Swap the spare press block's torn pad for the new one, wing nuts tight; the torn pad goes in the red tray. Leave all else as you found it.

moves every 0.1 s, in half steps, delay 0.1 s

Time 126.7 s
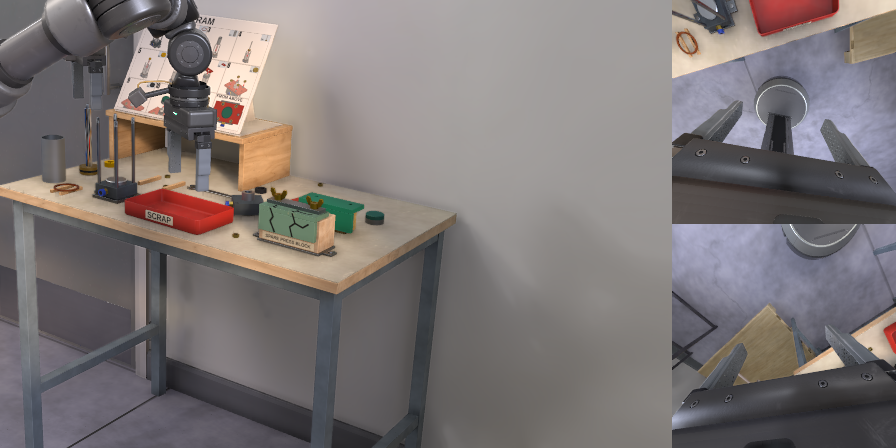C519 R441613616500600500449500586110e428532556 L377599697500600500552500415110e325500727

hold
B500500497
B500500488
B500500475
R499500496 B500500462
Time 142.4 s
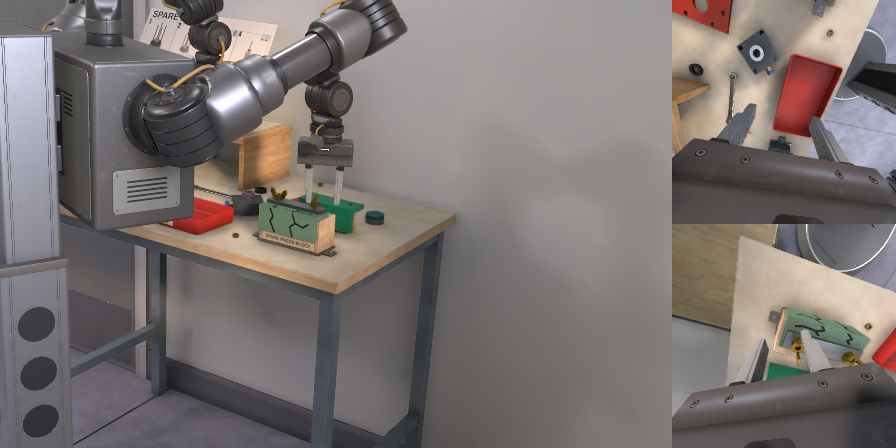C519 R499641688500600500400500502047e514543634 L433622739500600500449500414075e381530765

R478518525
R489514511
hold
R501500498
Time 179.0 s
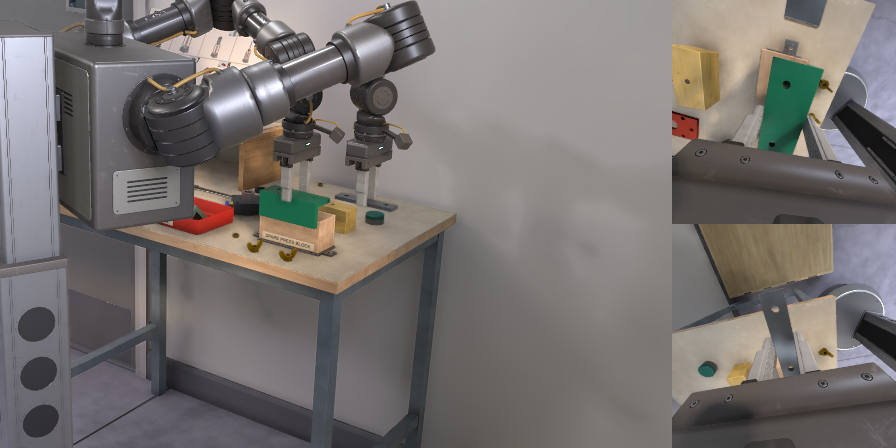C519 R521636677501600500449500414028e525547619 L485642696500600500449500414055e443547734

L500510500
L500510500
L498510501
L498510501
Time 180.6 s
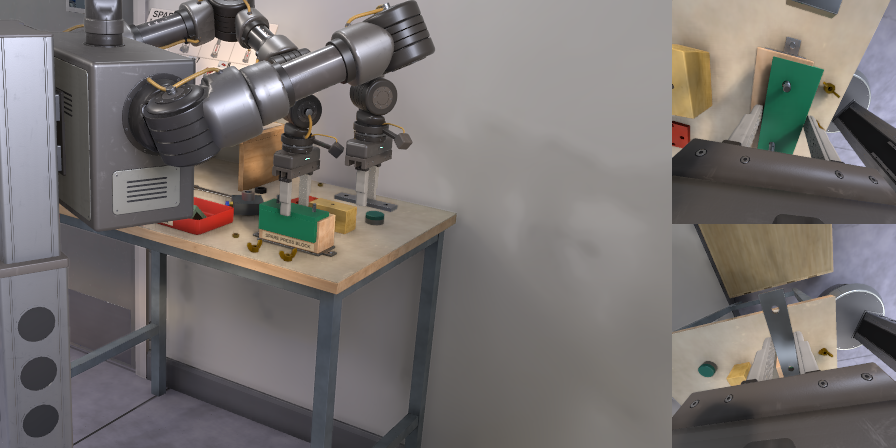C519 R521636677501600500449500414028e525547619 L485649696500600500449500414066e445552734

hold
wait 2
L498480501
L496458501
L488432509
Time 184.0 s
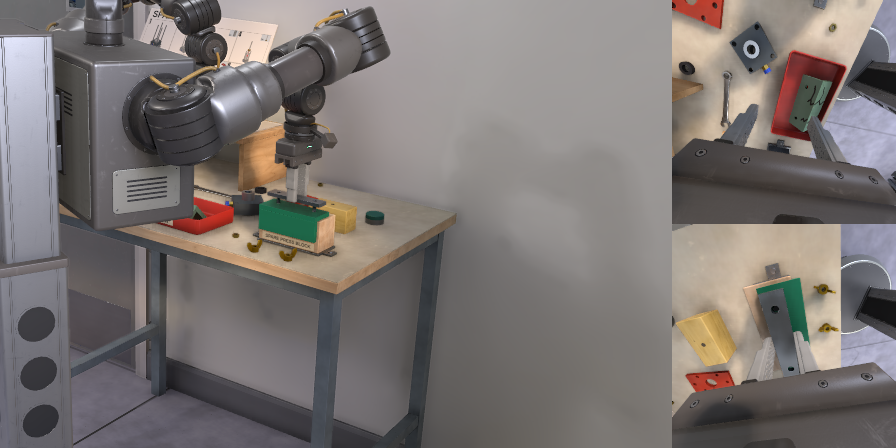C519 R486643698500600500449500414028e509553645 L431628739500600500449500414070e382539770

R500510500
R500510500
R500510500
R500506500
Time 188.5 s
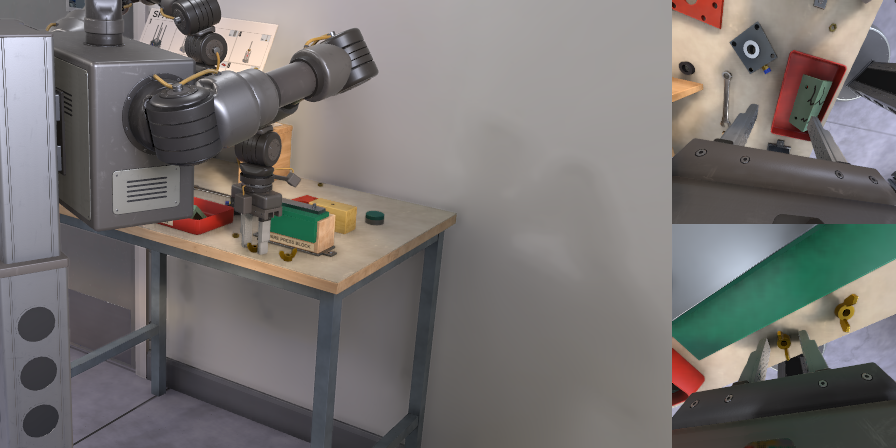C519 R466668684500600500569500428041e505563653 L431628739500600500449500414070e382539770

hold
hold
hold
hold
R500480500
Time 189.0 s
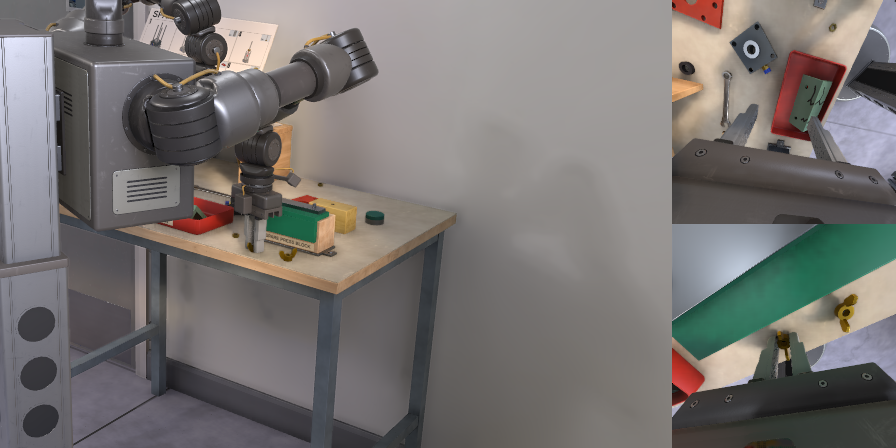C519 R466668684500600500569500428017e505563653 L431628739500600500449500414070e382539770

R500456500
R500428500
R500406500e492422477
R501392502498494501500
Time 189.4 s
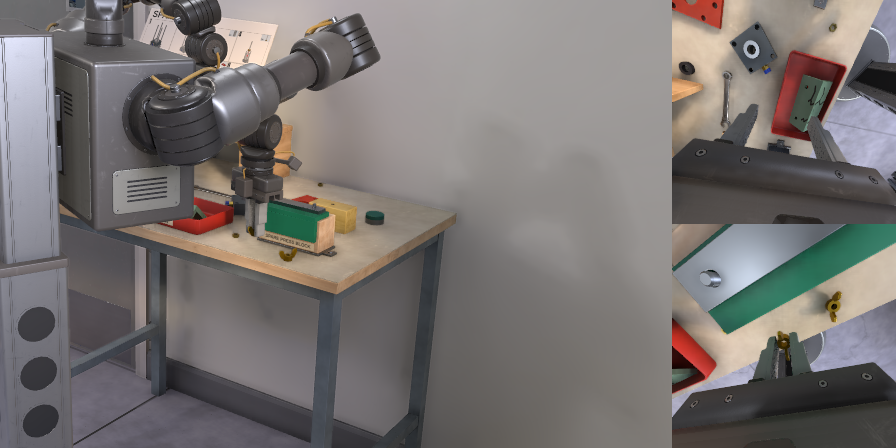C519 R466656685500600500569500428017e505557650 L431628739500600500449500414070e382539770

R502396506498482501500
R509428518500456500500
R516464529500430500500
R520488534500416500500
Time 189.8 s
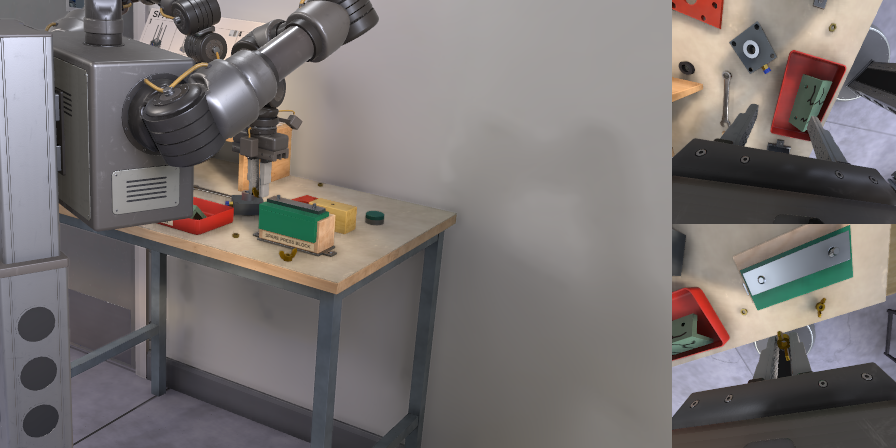C519 R467637687500600500584500446017e503541645 L431628739500600500449500414070e382539770

R520498536500414500500e478486510
R520500536500414500500e476486511
R518500535500412500500
R520500534500412500500
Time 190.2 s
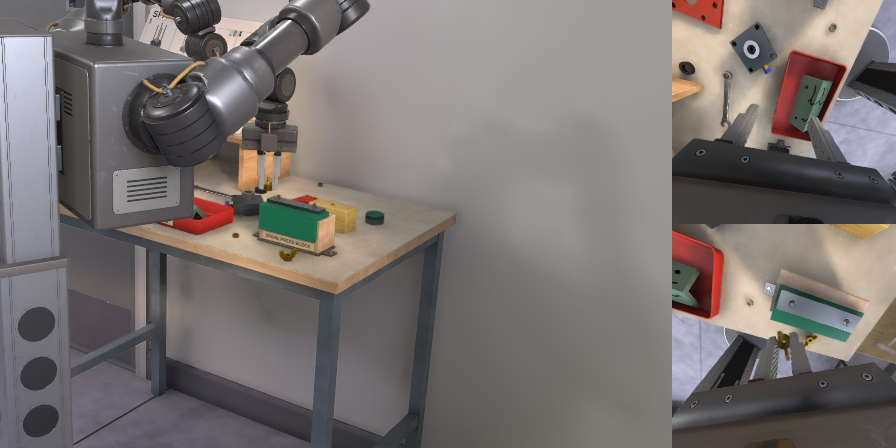C519 R471637695500600500600500508017e498537646 L431628739500600500449500414070e382539770

R520502534500412500500
R517502531500422500500
R513504525500432500500
R509514516502458499500
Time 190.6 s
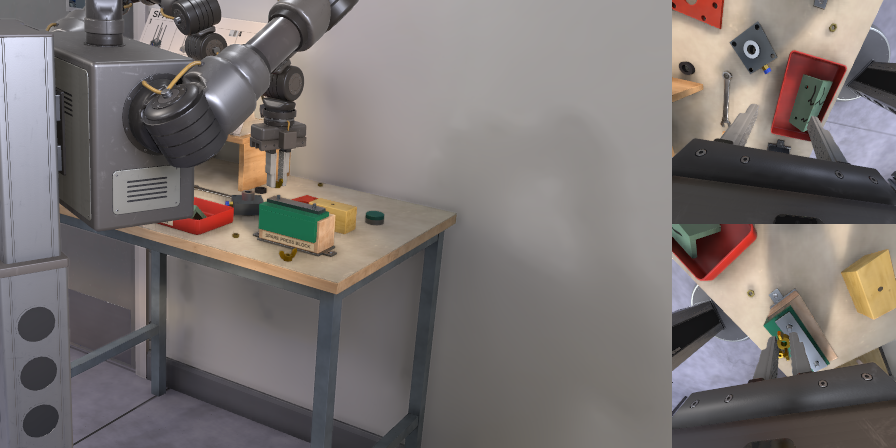C519 R475637702500600499577500564017e493536649 L431628739500600500449500414070e382539770

R504522507502480499500
R502518501
hold
hold
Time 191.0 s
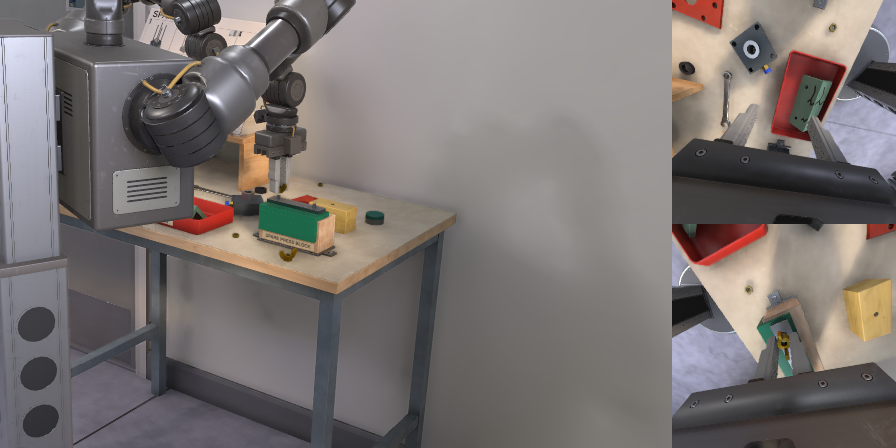C519 R476641704501600500566500575017e492538651 L431628739500600500449500414070e382539770

hold
hold
R500506500
R500512500
R499514498e509518504
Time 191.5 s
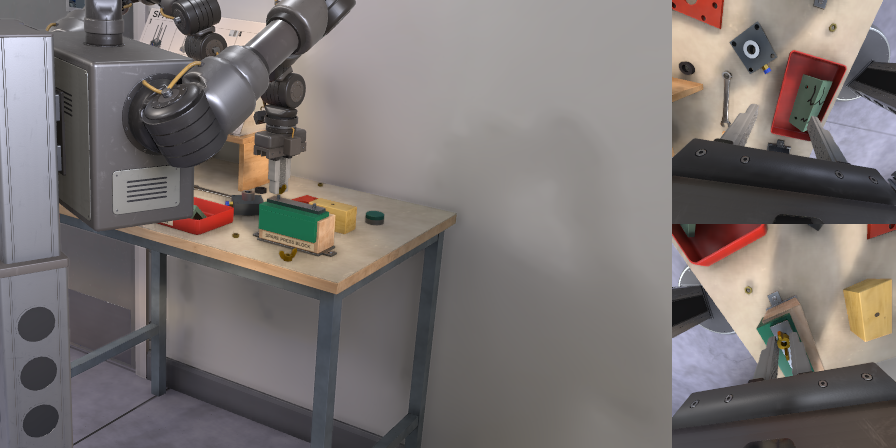C519 R476641704501600500566500575017e492538651 L431628739500600500449500414070e382539770

R499512498500506500500e515522502
R500512500501542502500
R500506500501580502500
R500504500500598500500
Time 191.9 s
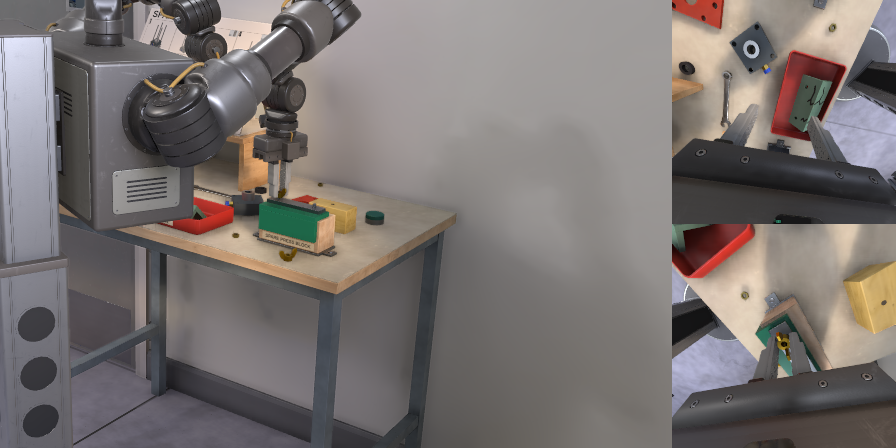C519 R476643703500600500581500559017e495542652 L431628739500600500449500414070e382539770

R500504500500604500500
R500504500500604500500
R498504501500604500500
R498504501500604500500
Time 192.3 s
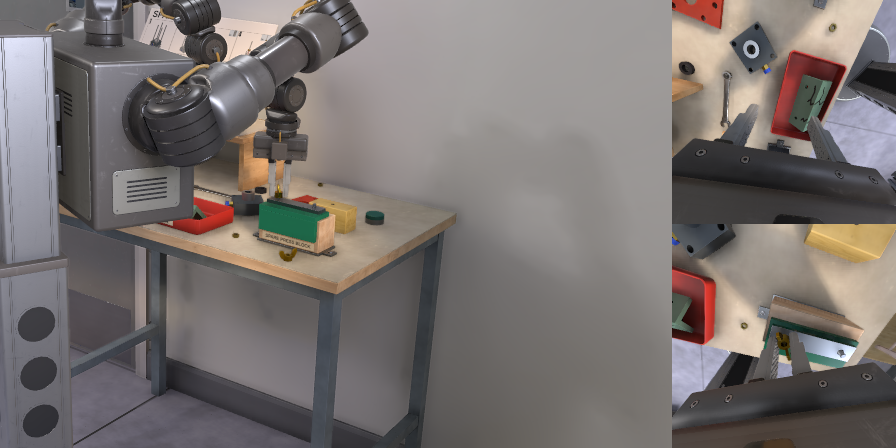C519 R476643703500600500599500487017e499548652 L431628739500600500449500414070e382540770

R498502501500604500500e506512500
R498502501500604500500
R498502501499596498500
R498502501500560500500
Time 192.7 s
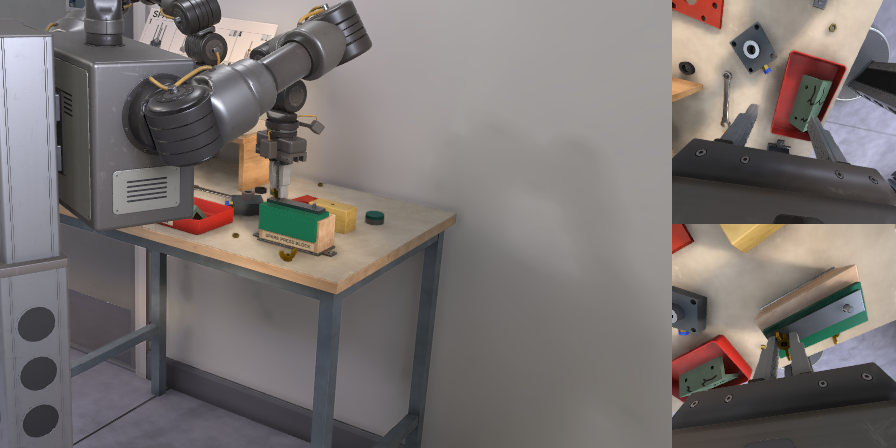C519 R476643703500600500563500422017e501552652 L431628739500600500449500414070e382539770

hold
R498502501500504500500
hold
R500500500
hold
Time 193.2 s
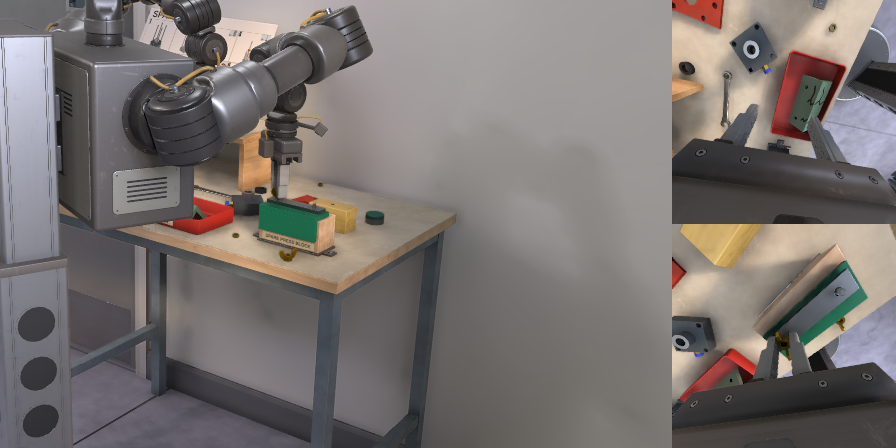C519 R476643703500600500548500412017e502553652 L431628739500600500449500414070e382539770

hold
hold
R500500500500500500530
hold
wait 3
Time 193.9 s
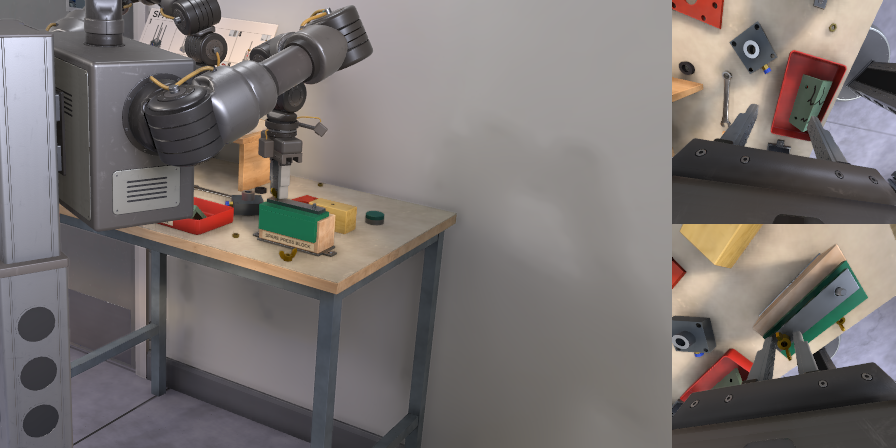C519 R476643703500600499548499412034e502553652 L431628739500600500449500414070e382539770

hold
hold
hold
R483490505
R467482509
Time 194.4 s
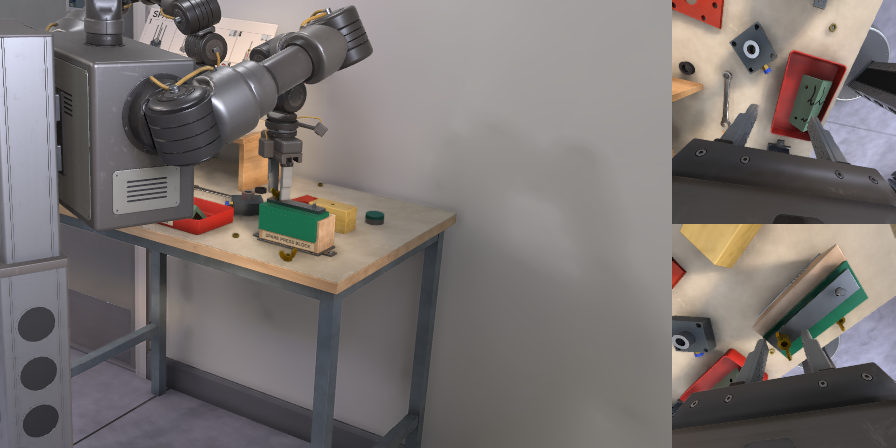C519 R476643703500600499548499412047e502553652 L431628739500600500449500414070e382539770

R458486514
R458494522
R476500534
R498500544
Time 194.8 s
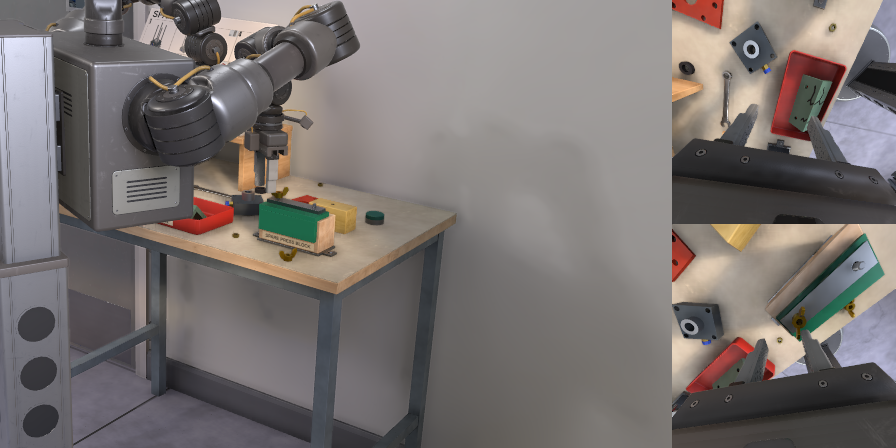C519 R468641707500600499548499412047e496552656 L431628739500600500449500414070e382539770

R524500541
R543500528
R551502505
R545502482
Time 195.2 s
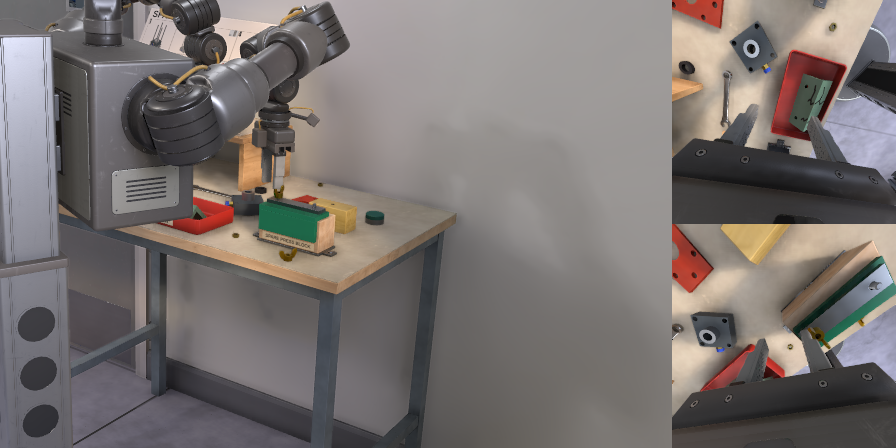C519 R473641714500600499548499412047e492553659 L431628739500600500449500414070e382539770

R523500463
R499500452
R474500459
R455500473 L499498498
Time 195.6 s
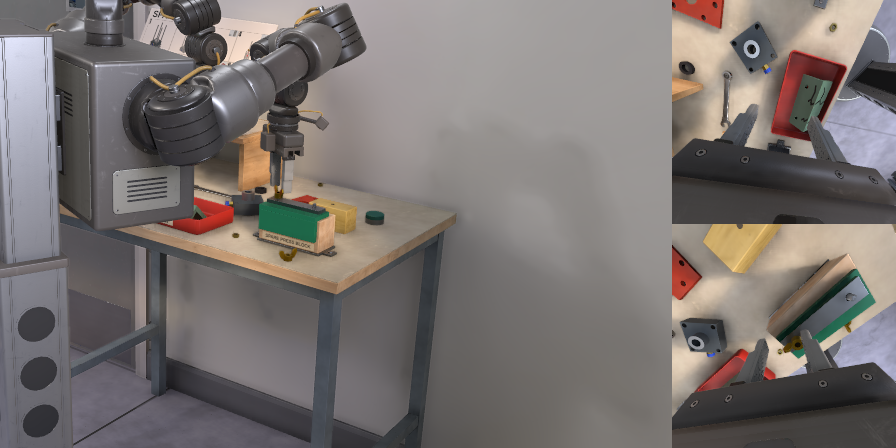C519 R476641707500600500547500412047e499553654 L431628739500600500449500414070e382539770

R449500497
R458500522
R481500538
R506500546
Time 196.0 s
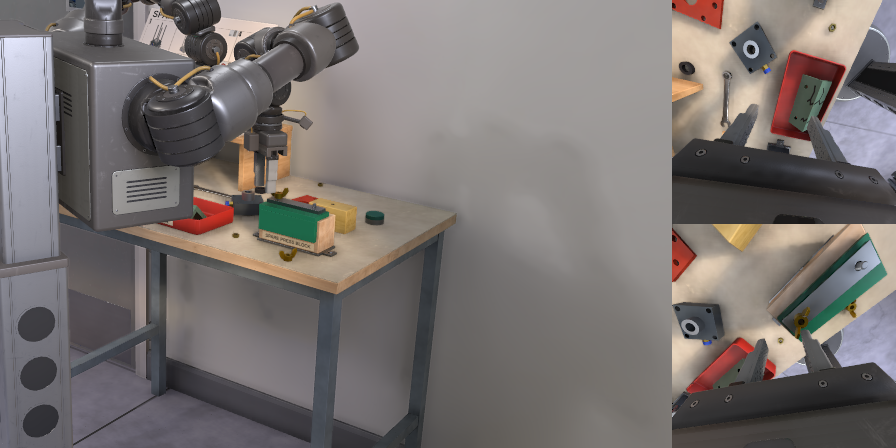C519 R468641708500600499548499412047e496553656 L431627739500600500449500414070e382539770

R533500537
R547500520
R549500497
R538500473
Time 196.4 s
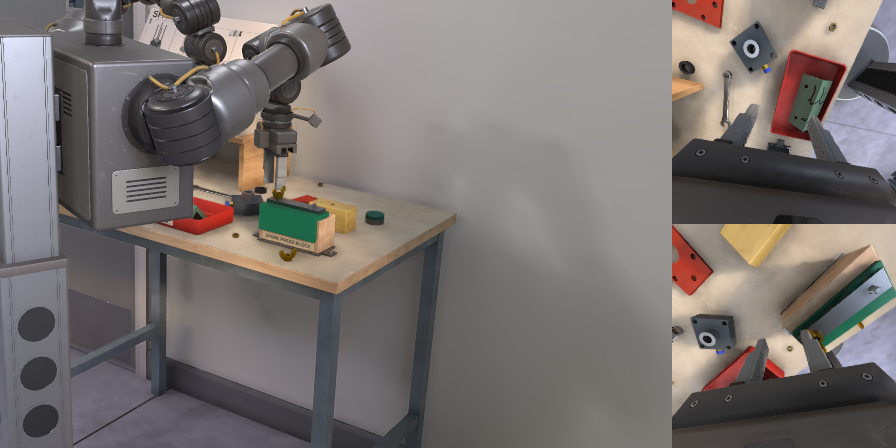C519 R474641714500600499548499412047e492554659 L431628739500600500449500414070e382539770

R513500457e536488472
R491500453e527488476
R467500463e508494492
R447500481
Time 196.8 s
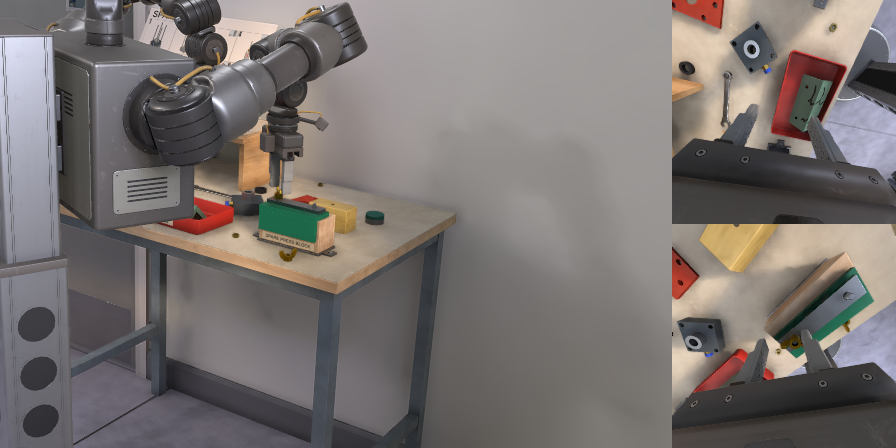C519 R476641707500600500548500412047e499552654 L432628739500600500449500414070e382539770

R450500507
R467500530
R493500543
R518500545
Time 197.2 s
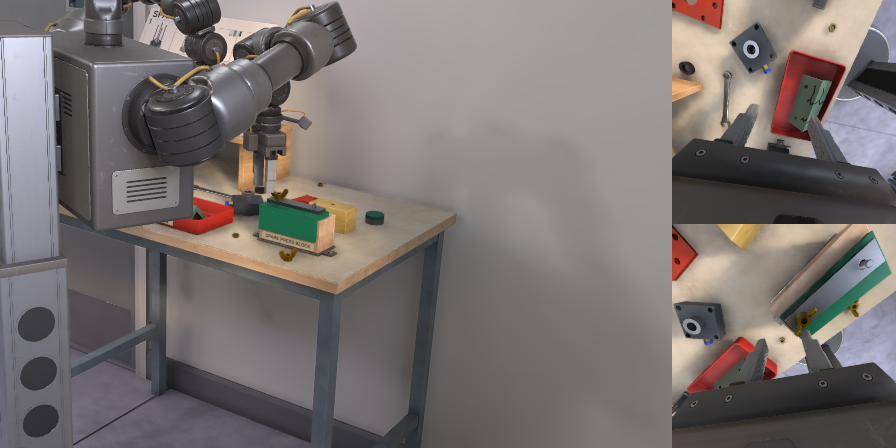C519 R467641709500600499548499412047e495553657 L431627739500600500449500414070e382539770

R539500531
R551502511
R544500486
R528500465
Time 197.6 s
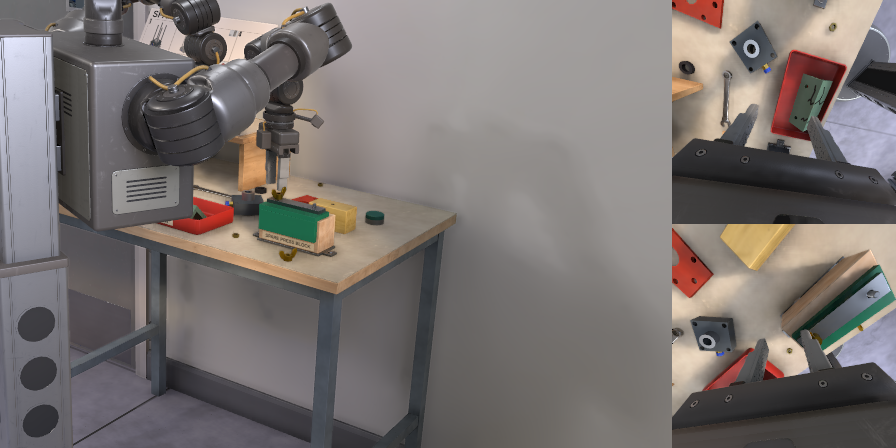C519 R475641714500600499548499412046e493554659 L431628739500600500449500414070e382539770

R502500456
R481500453
R458500468
R446500492
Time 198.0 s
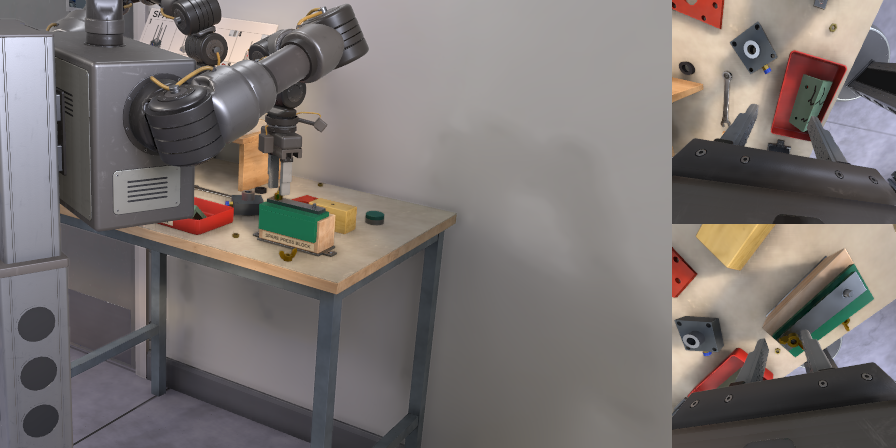C519 R475642706500600500548500412047e500553653 L432628739500600500449500414070e382539770

R455500518
R475500536
R502500545
R528500540
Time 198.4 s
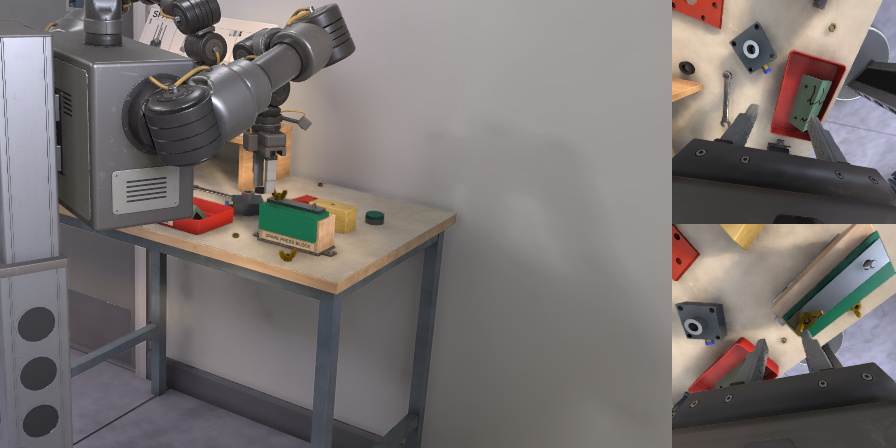C519 R468642710500600499548499412047e494554657 L431628739500600500449500414070e382539770

R544500523
R549500505
R534500497
hold
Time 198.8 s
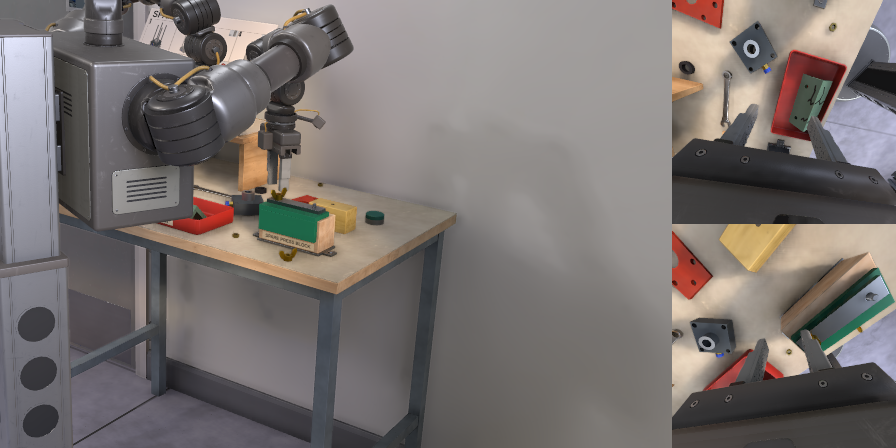C519 R476642714500600499548500412047e493555658 L431628739500600500449500414070e382539770

hold
hold
hold
R501486498
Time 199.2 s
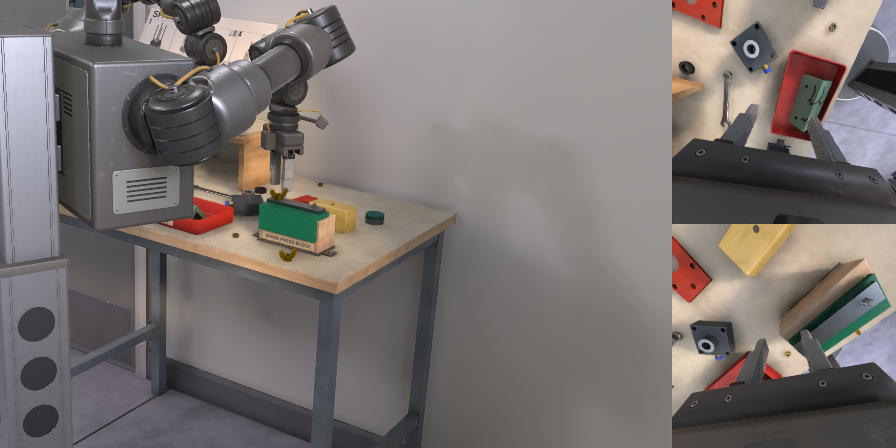C519 R477642714500600500548500412047e494555658 L431628739500600500449500414070e382539770

R500474492
R499478473e517476479
R496494455e531482471
R498510453
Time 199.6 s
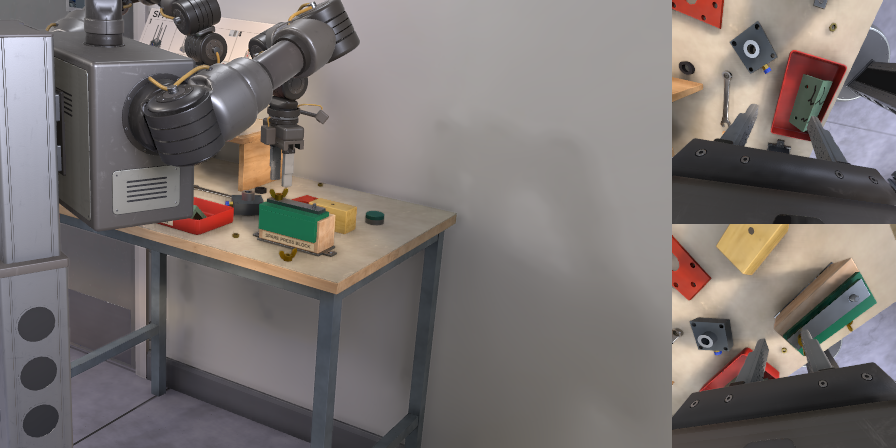C519 R476638710500600500548500412047e496551656 L431628739500600500449500414070e382539770

R498520463
R499528480
R498528494
R500518500
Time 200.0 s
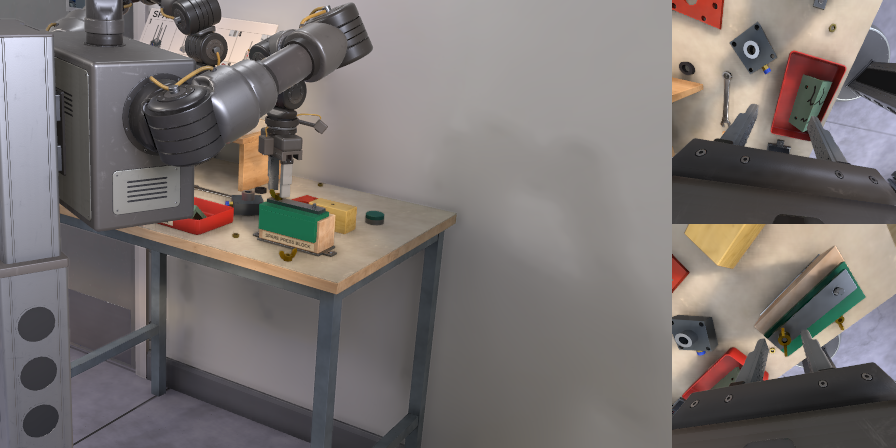C519 R476643703500600500548500412047e502552652 L431628739500600500449500414070e382539770

hold
R499500498
R499500498500500500460
R500500500500500500460
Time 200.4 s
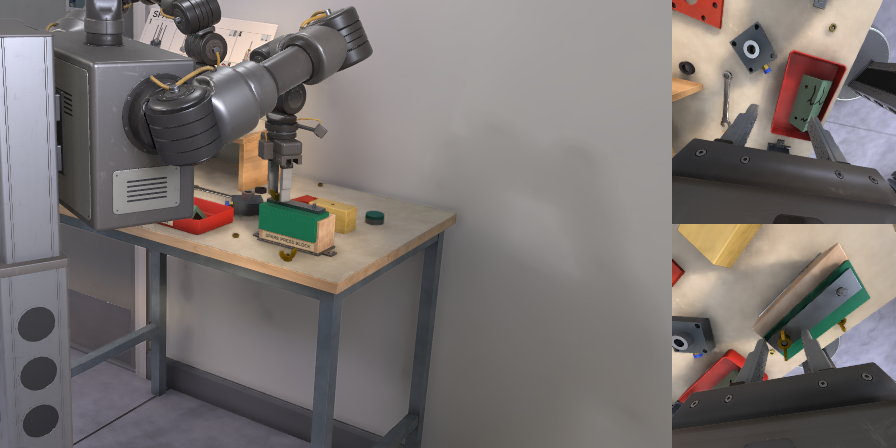C519 R476644703500600500548500412047e502554652 L431628739500600500449500414070e382539770

R500500500500500500460
R500498500500500500460
hold
hold
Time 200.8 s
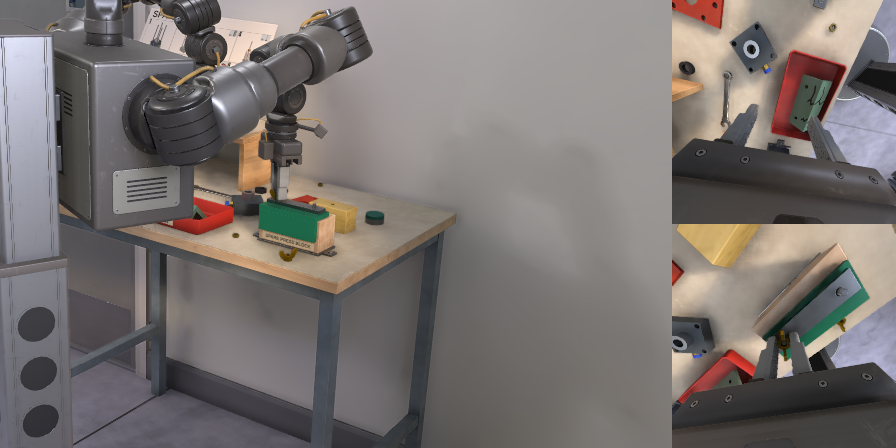C519 R476644703500600499548499412017e502554652 L431628739500600500449500414070e382539770

R498498501502506499500
R498498501502544499500e500500500
R498498501500584500500e498498501
R498498501500602500500e502502499
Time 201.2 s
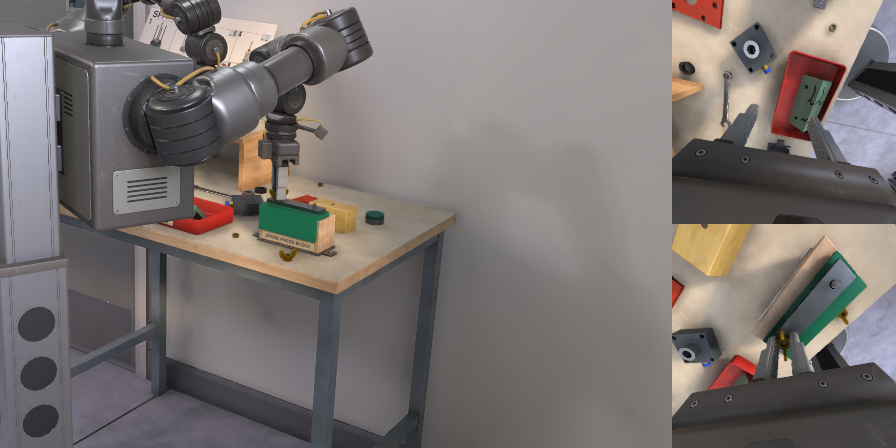C519 R476644703500600500527500404017e502554652 L431628739500600500449500414070e382539770

R498498501500602500500e500500500
R498498501502604499500e500500500
R499498502502606499500e499496498
R501498502500606500500e500500500
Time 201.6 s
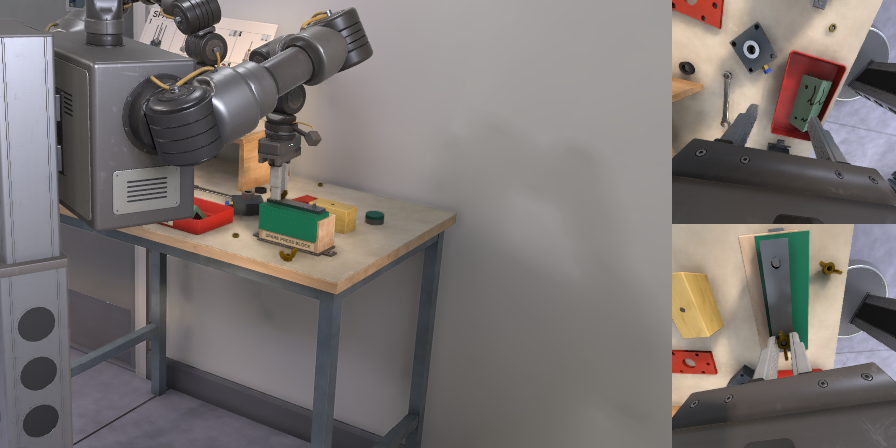C519 R476644703500600500452500412017e502554652 L431628739500600500449500414070e382539770

R500498500500600500500e498496501
R500498500502578499500
R502500499500556500500
R500500500500544500500
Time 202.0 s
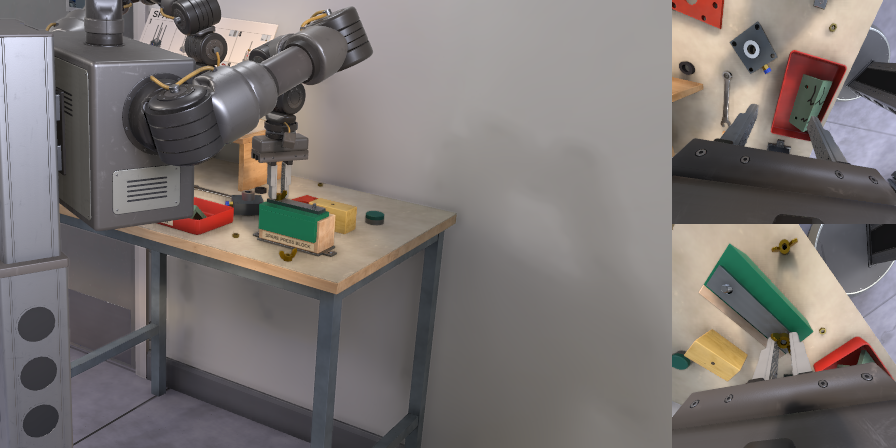C519 R476644704501600500409501458017e502554652 L431628739500600500449500414070e382539770

R500500500500540500500e498494499
R500500500501532502500
R500500500500522500500e496488499
R500500500500518500500
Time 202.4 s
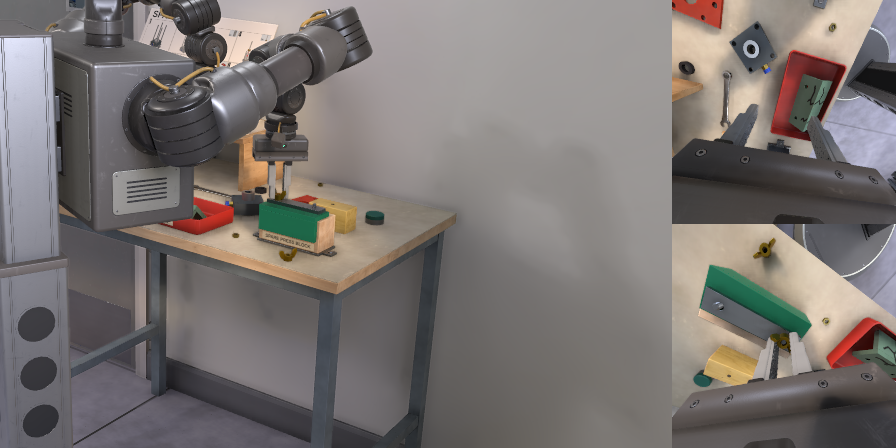C519 R476644704501600500402501480017e502554652 L431628739500600500449500414070e382540770

R500500500500518500500
R500500500499518502500
R500500500499518502500
R500500500500518500500
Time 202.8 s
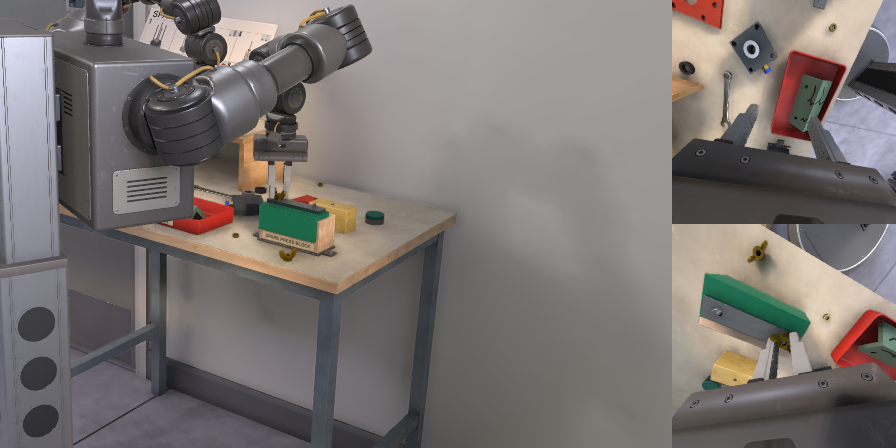C519 R476644704500600500401500489018e501553652 L431628739500600500449500414070e382539770

R500500500500520500500
R500500500500496500500
hold
hold
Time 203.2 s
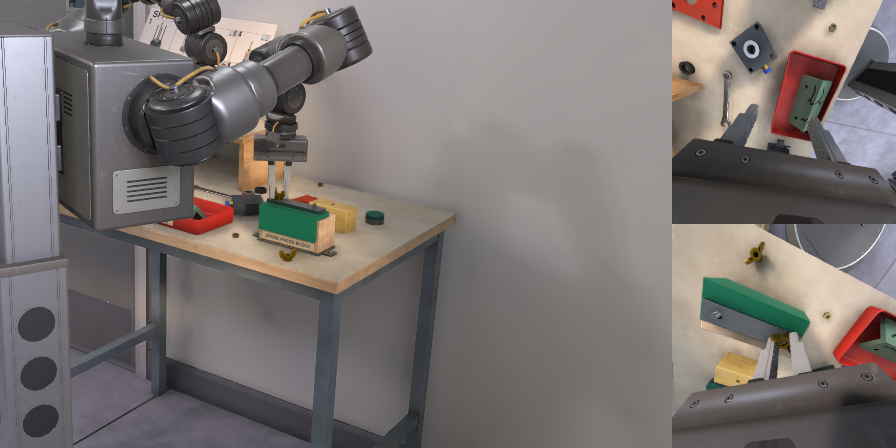C519 R476644703501600500400501491017e502554652 L431628739500600500449500414070e382539770

hold
hold
R500500500500500500524
hold
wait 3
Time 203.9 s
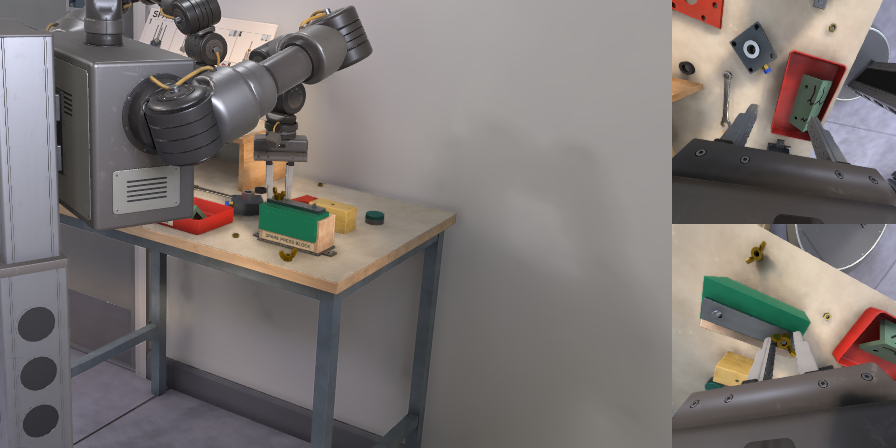C519 R476644704501600500400501490034e502554652 L431628739500600500449500414070e382539770

hold
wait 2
R500482500
R499466498501496502500
R503462489501476502500
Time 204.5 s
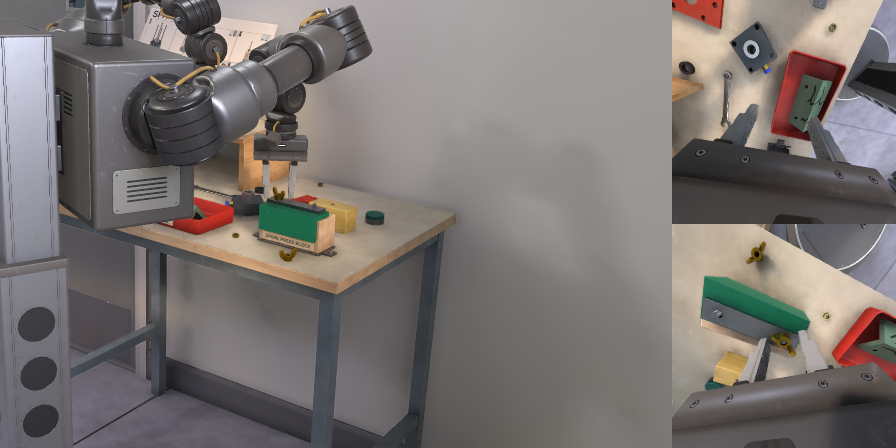C519 R476643704500600500400500490041e502553652 L431628739500600500449500414070e382539770

R506472476500452500500
R508482469500432500500e510466475
R509494466500422500500e512472474
R509500464500420500500e512476476
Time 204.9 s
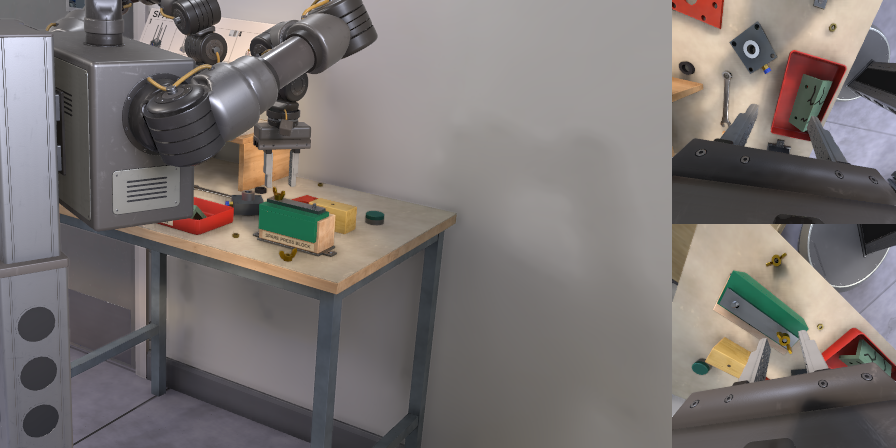C519 R477637699500600500409500459041e503546647 L431628739500600500449500414070e382539770

R508500462498418501500
R508500462498420501500
R508500462500418500500
R509500464500418500500
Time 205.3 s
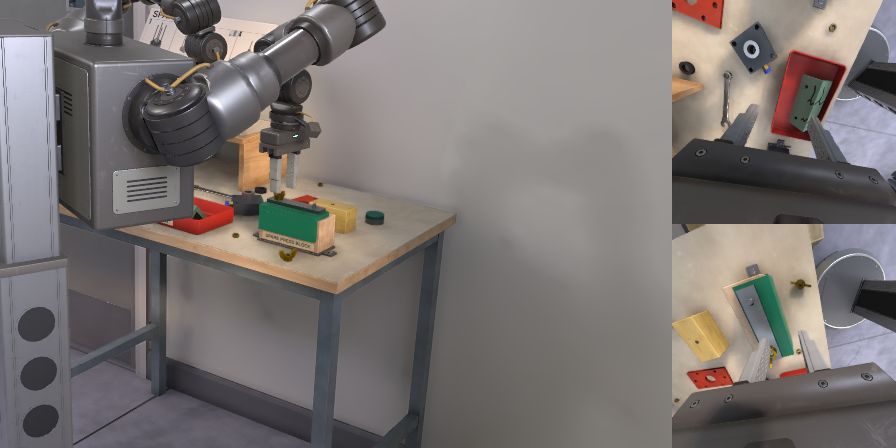C519 R479637691500600500449500414041e506542642 L431628739500600500449500414070e382539770

R511500464500418500500e509478473
R508500462501418502500e509478473
R508498462500418500500
R508500462500418500500
